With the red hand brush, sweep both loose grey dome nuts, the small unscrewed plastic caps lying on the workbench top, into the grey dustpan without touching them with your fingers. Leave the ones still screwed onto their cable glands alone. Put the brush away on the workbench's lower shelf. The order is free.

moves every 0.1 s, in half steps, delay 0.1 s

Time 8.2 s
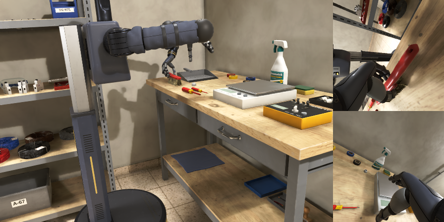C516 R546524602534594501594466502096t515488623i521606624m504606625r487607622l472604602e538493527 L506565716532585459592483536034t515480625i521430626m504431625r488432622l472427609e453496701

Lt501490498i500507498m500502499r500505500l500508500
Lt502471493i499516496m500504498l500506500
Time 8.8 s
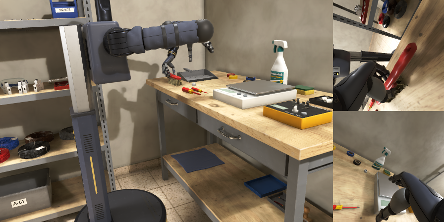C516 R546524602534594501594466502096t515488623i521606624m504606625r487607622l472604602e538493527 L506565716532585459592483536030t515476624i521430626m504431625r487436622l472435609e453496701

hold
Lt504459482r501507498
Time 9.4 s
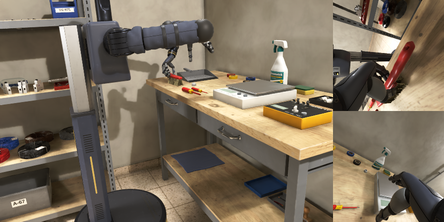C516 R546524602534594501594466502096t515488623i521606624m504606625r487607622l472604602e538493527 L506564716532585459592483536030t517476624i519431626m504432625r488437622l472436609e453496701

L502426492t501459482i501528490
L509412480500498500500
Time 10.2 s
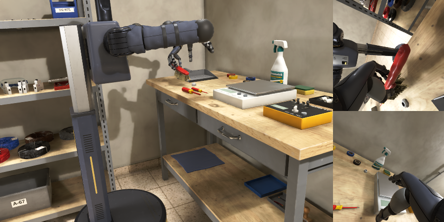C516 R546524602534594501594466502096t515488623i521606624m504606625r487607622l472604602e538493527 L519550696534586461590483541030t513475624i523431626m505430626r488443620l472436609e453486700

L537510436498496499500r500497501e527504485
L527508455e520502488
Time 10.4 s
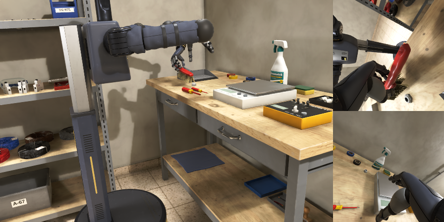C516 R546524602534594501594466502096t515488623i521606624m504606625r487607622l472604602e538493527 L524551687534586461589483542030t513475624i523431626m505430626r488442621l472436609e457486698

L514504478
Lt508460483r500501499
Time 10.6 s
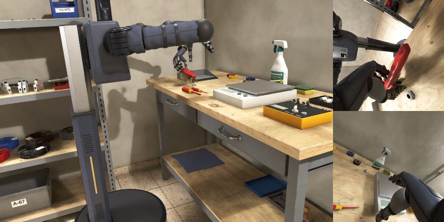C516 R546524602534594501594466502096t515488623i521606624m504606625r487607622l472604602e538492528 L527552683535586462589483543030t513475624i523431626m505430626r488440621l472436609e459486696

hold
hold
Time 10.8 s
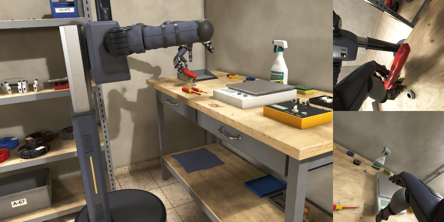C516 R546524602534594501594466503096t515488623i521606624m504606625r487607622l472604602e538492528 L527552683535585462589483543030t514476624i523431626m505431626r488441621l472436609e460486696

Lr500503499
hold
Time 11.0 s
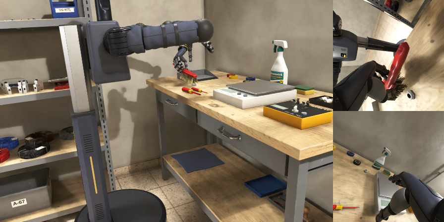C516 R546524602534594501594466503096t515488623i521606624m504606625r487607622l472604602e538492528 L527552683535585461589483543030t515476624i523431626m505431626r488441620l472436609e460486696

L497504501496498498500
L496518503489496494500r500499501
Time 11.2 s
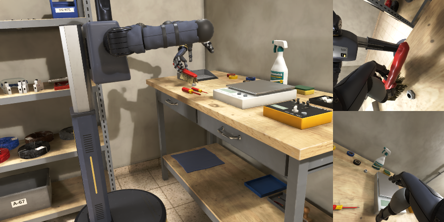C516 R546524602534594501594466502096t515488623i521606624m504606625r487607622l472604602e538492528 L527552683535585461588483543030t515476624i523431626m505431626r488443620l472436609e460486696

L495530502484494491500
L495536502482494490500r500497501
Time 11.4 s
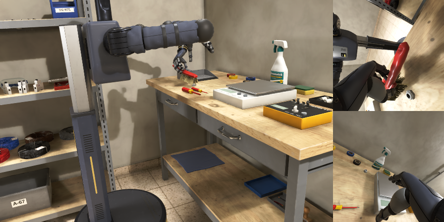C516 R546524602534594501594466502096t515488623i521606624m504606625r487607622l472604602e538492527 L527555683538582458587483546030t515476624i523431626m505431626r488443620l472436609e459488697

L497538501486494492500
L498538499
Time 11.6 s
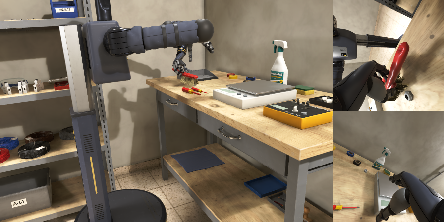C516 R546524602534594501594466502096t515488623i521606624m504606625r487607622l472604602e538492527 L526559684542578454586483549030t515476624i523431626m505431626r488441621l472436609e457491699

L519528508496492498500r500501500
L555512525498480499500
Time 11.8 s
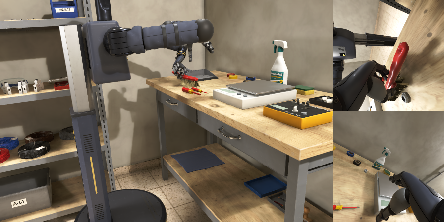C516 R546524602534594501594466502096t515488623i521606624m504606625r487607622l472604602e538492527 L527563684543577453585483551030t515476624i523431626m505431626r488441621l472436609e457494699

L563502527500470500500
L543498512500464500500t506460483r500499500
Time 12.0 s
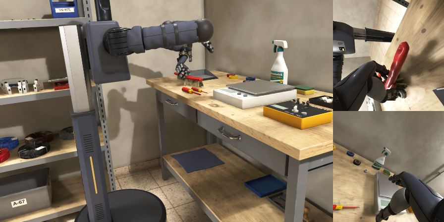C516 R546524602534594501594466502096t515488623i521606624m504606625r487607622l472604602e538492527 L534564687548577457579483559030t516476624i523431626m505431626r488442621l472436609e461498696

L522496501501456498500
L513496498501448498500e449474531
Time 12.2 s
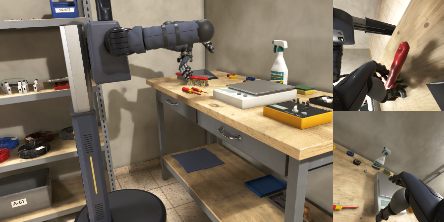C516 R546524602534594501594466502096t515488623i521606624m504606625r487607622l472604602e538492527 L538565688553577465570484570030t516476624i523431626m505431626r488441621l472436609e463499695

L510496494500440500500r500501500
L511496488500434500500
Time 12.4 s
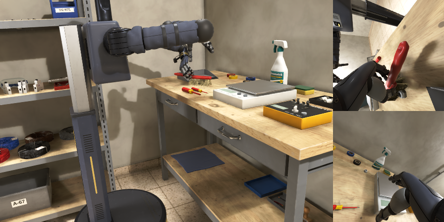C516 R546524602534594501594466503096t515488623i521606624m504606625r487607622l472604602e538493527 L540565689559577477554483583030t516476624i523431626m505431626r488441621l472436609e458497698

L515496485500430500500
L518498485500426500500r500499500
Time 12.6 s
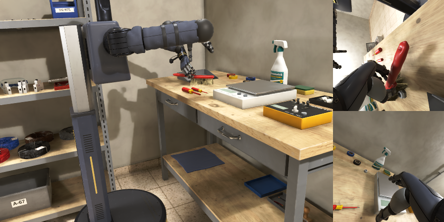C516 R546524602534594501594466503096t515488623i521606624m504606625r487607622l472604602e538493527 L542565688563578493531483594030t516476624i523431626m505431626r488442621l472436609e452494702

L513496498499430497500
L506496519499446497500e472484510
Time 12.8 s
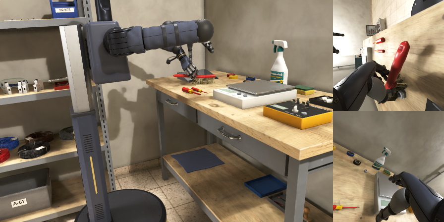C516 R546524602534594501594466502096t515488623i521606624m504606625r487607622l472604602e538493527 L544565687562578511504483598030t517476624i523431626m505431626r488441621l472436609e447490704

L496488571500466500500r500501500e467512514
L481476638500486500500e466526516
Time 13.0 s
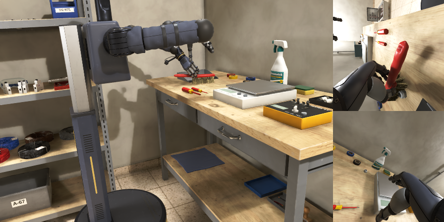C516 R546524602534594501594466502096t515488623i521606624m504606625r487607622l472604602e538493527 L544564691559577522486483598030t517476624i523431626m505431626r488441621l472436609e444488705

R499500502 L476468640
L484466575r500499500
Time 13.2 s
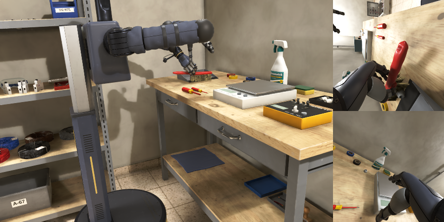C516 R546524602534594501594466502096t515488623i521606624m504606625r487607622l472604602e538493527 L542561709558578524482483597030t517476624i523431626m505432626r488442621l472436609e440491706

L498462512
L505454482
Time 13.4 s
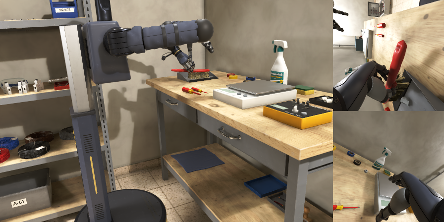C516 R546524603534594501594466503096t515488623i521606624m504606625r487607622l472604602e538493527 L540558715558578524482484597030t517476624i523431626m505432626r488441621l472436609e439492707

L505456471r500501500
L503468470
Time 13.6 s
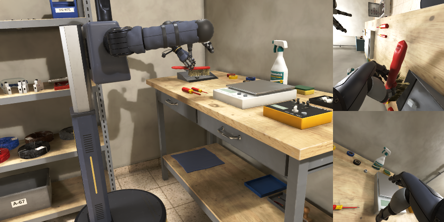C516 R546524602534594501594466502096t515488623i521606624m504606625r487607622l472604602e538493527 L541553712559577524483483597030t517476624i523431626m505432626r488441621l472436609e438490707

L504474468
L504476468t503460483r500499500
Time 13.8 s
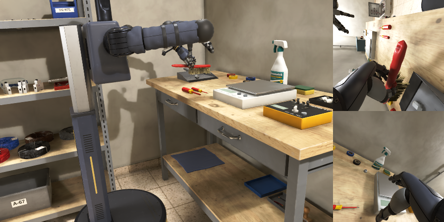C516 R546524602534594501594466502096t515488623i521606624m504606625r487607622l472604602e538493527 L541550709558578524483483597030t517476624i523431626m505432626r488442621l472436609e438487707

L505480473
L501490485
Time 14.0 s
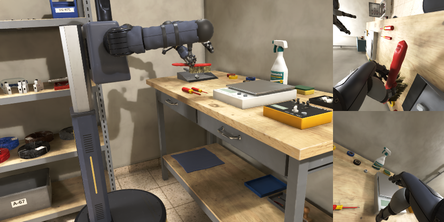C516 R546524602534594501594466503096t515488623i521606624m504606625r487607622l472604602e538493527 L542547705558578524483483597030t517476624i523431626m505432626r488441621l472436609e437485706

L500496496m500515493r500501500
hold
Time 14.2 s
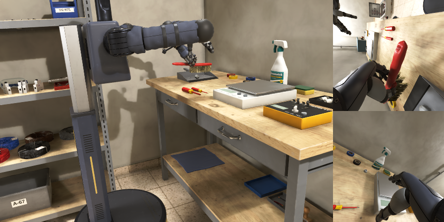C516 R546524602534594501594466502096t515488623i521606624m504606625r487607622l472604602e538493527 L542547704558578524483483597030t517476624i523431626m505432626r488441621l472436609e438485706

hold
L513498480497498496500r500499500
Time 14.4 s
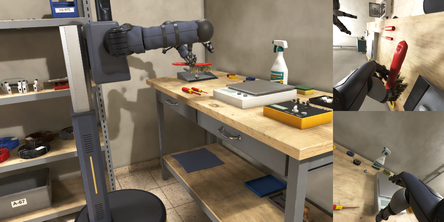C516 R546524602534594501594466502096t515488623i521606624m504606625r487607622l472604602e538493527 L542547704558578524483483597030t517476624i523431626m505432625r488442621l472436609e438485706

L532496454493494496500
L549496427489490494500
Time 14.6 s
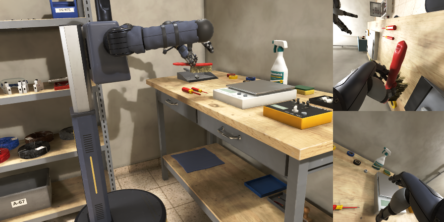C516 R546524602534594501594466503096t515488623i521606624m504606625r487607622l472604602e538493527 L545547702559577523481485597030t517476624i523431626m505432625r488441621l472436609e438485706

L564496408488488493500r500501500
L571494400486486492500
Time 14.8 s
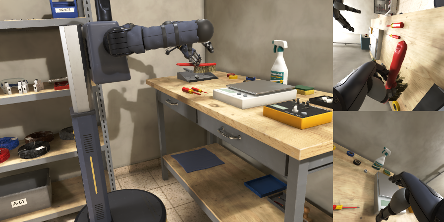C516 R546524602534594501594466502096t515488623i521606624m504606625r487607622l472604602e538493527 L551547693559577523477490597030t517476624i523431626m505432625r488441621l472436609e442484705

L571494395484486491500
L570496397484486491500t503460483r500499500
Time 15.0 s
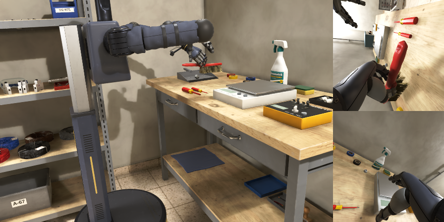C516 R546524602534594501594466502096t515488623i521606624m504606625r487607622l472604602e538493527 L559546682560577522471496596030t517476624i523431626m505432625r488442621l472436609e449484702

L570496397484486491500
L572494398484486491500
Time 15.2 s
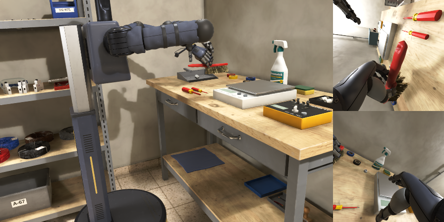C516 R546524602534594501594466502096t515488623i521606624m504606625r487607622l472604602e538493527 L567546670561577520466502594030t517476624i523431626m505432625r488441621l472436609e456483698

L572496398484486491500r500501500
L571496400484486491500
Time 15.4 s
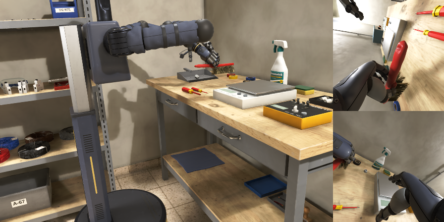C516 R546524602534594501594466502096t515488623i521606624m504606625r487607622l472604602e538493527 L576545659562576519461509592030t517476624i523431626m505432625r488441621l472436609e464483692

L569496399484488491500
L572494398484488491500r500499500
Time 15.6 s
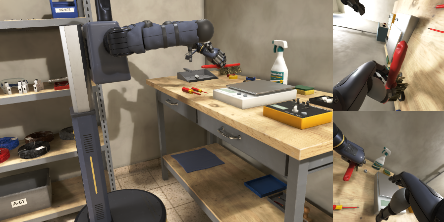C516 R546524602534594501594466502096t515488623i521606624m504606625r487607622l472604602e538493527 L584545648563576517457516589030t517476624i523431626m505432625r488442621l472436609e472483686

L572494398484486491500
L571496400485486490500
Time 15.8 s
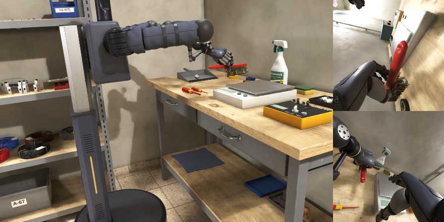C516 R546524602534594501594466502096t515488623i521606624m504606625r487607622l472604602e538493527 L592545636564575515453523586030t517476624i523431626m505432625r488441621l472436609e479484677

L567502407487486491500r500501500
L543522439491490495500
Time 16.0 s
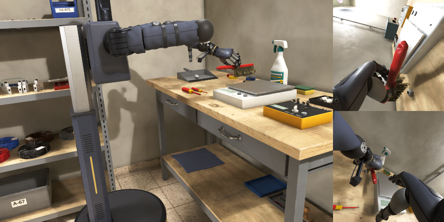C516 R546524602534594501594466502096t515488623i521606624m504606625r487607622l472604602e538493527 L600545625566574514450529582030t517476624i523431626m505432625r488441621l472436609e486486667

L519536474496496495500
L504526497r500499500
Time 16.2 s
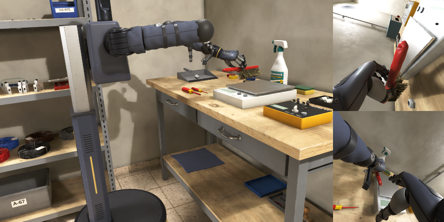C516 R546524602534594501594466502096t515488623i521606624m504606625r487607622l472604602e538493527 L603547620566574514448531579030t517476624i523431626m505432625r488441621l472436609e491490659

hold
hold
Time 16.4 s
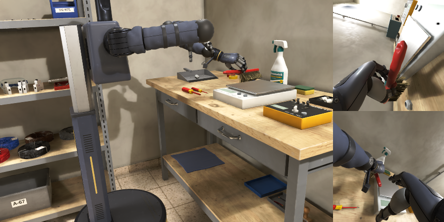C516 R546524602534594501594466502096t515488623i521606624m504606625r487607622l472604602e538493527 L604551619567573514448533579030t517476624i523431626m505432625r488441621l472436609e491494659

L498498499t502460483r500501500
L499502497
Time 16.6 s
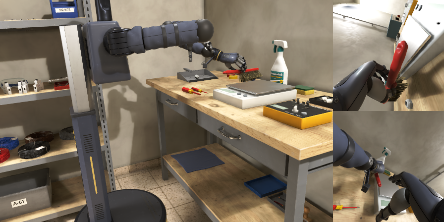C516 R546524602534594501594466503096t515488623i521606624m504606625r487607622l472604602e538493527 L604551619567573514448533579030t517476624i523431626m505432625r488441621l472436609e491494659

L500514500
L499526502r500499500
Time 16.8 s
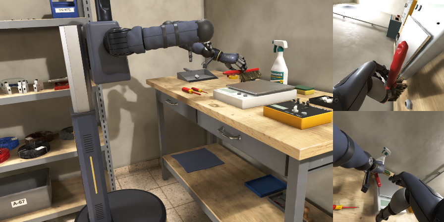C516 R546524602534594501594466502096t515488623i521606624m504606625r487607622l472604602e538493527 L604551619567573514448533579030t516476624i523431626m505432625r488442621l472436609e491494659

L499538502
L498540499
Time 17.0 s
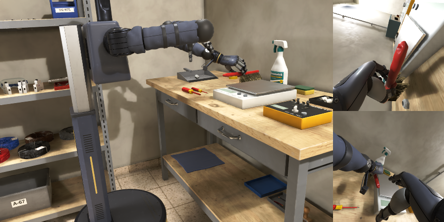C516 R546524602534594501594466502096t515488623i521606624m504606625r487607622l472604602e538493527 L604555619567573514448533579030t516476624i523431626m505432625r488441621l472436609e491497659

L497538496r500501500
L496530503502500501500
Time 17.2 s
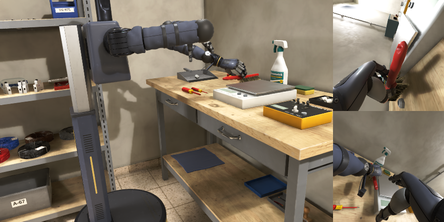C516 R546524602534594501594466502096t515488623i521606624m504606625r487607622l472604602e538493527 L604559619567573514448532579030t516476624i523431626m505432625r488441621l472436609e491502659

L478514527511500506500
L462500552520500513500r500499500
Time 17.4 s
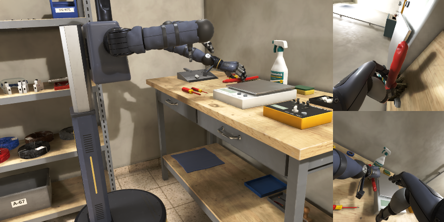C516 R546524602534594501594466502096t515488623i521606624m504606625r487607622l472604602e538493527 L603564620566574515448531580030t516476624i523431626m505432625r488442621l472436609e491505659

L459494558529500518500
L464498549531502522500
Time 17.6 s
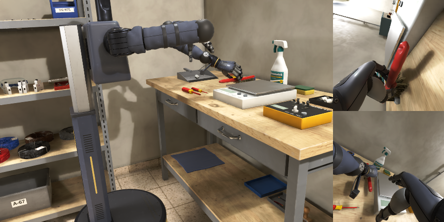C516 R546524602534594501594466502096t515488623i521606624m504606625r487607622l472604602e538493527 L599563627562576522446520582030t516476624i523431626m505432625r488441621l472436609e490497661

L473498537530502521500r500501500
L478500531524500518500e502454471
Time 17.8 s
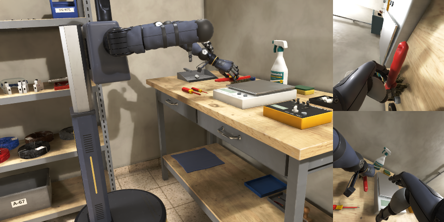C516 R546524602534594501594466502096t515488623i521606624m504606625r487607622l472604602e538493527 L595563632556577530446506584030t516476624i523431626m505432625r488441621l472436609e491487658

L479502530522500514500e500474488
L478502531522502514500t504460483r500499500e496484498
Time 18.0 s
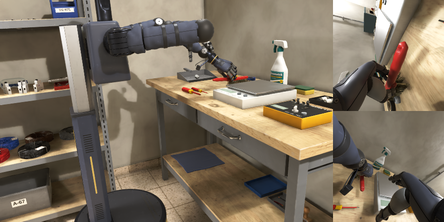C516 R546524602534594501594466502096t515488623i521606624m504606625r487607622l472604602e538493527 L592564636551578537446495584030t516476624i523431626m505432625r488442621l472436609e491482655

L471500541518502512500e490482515
L451498569511502506500e471480562
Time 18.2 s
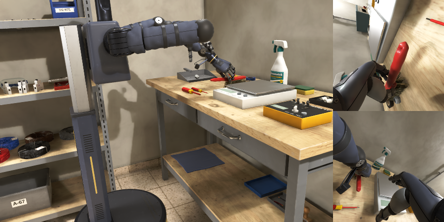C516 R546524602534594501594466502096t515488623i521606624m504606625r487607622l472604602e538493527 L589564640547577543447486584030t516476624i523431626m505431625r488441621l472436609e491481655

L434498596504506502500r500501500e443492612
L426500610500510500500e421520639
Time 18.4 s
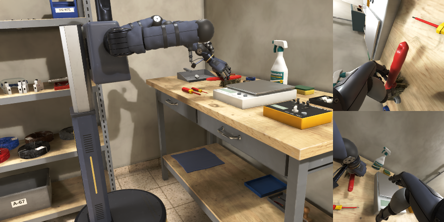C516 R546524602534594501594466502096t515488623i521606624m504606625r487607622l472604602e538493527 L583564648546577545448482584030t516476624i523431626m505431625r488441621l472436609e488478661

L427498617498512499500e407546641
L427498620500514500500r500499500e400562625
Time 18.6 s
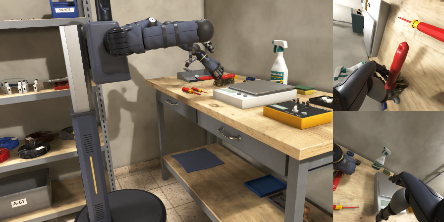C516 R546524602534594501594466502096t515488623i521606624m504606625r487607622l472604602e538493527 L575564661548577542452482586030t516476624i523431626m505431625r488442621l472436609e479480676

L432498620501514498500e397560601
L435498622501510498500
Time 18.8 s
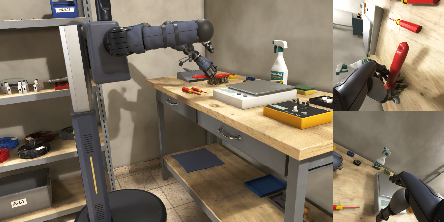C516 R546524603534594501594466503096t515488623i521606624m504606625r487607622l472604602e538493527 L567564674550577540457482588030t516476624i523431626m505431625r488441621l472436609e468486690

L435492631500506500500r500501500
L428480652
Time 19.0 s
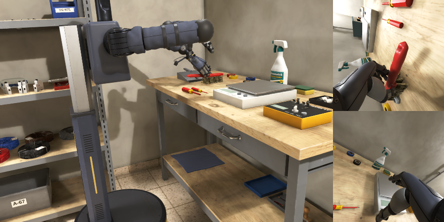C516 R546524602534594501594466502096t515488623i521606624m504606625r487607622l472604602e538493527 L560564688551577538460483590030t516476624i523431626m505431625r488440621l472436609e457492699

L430470649500502500500
L456464588t505460483r500499500
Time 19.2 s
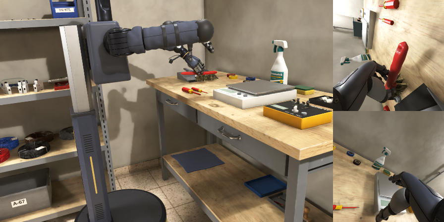C516 R546524602534594501594466502096t515488623i521606624m504606625r487607622l472604602e538493527 L552561705552577537460483590030t515476624i523431626m505431625r488442621l472436609e447496704

L487464525
L508458489
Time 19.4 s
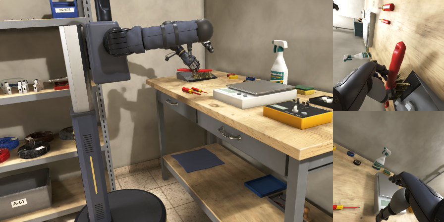C516 R545524603534594501594466503096t515488623i521606624m504606625r487607622l472604602e538493527 L547558713552577537461483590030t516476624i523431626m505432625r488441621l472436609e441497707

L512458477r500501500
L513464473
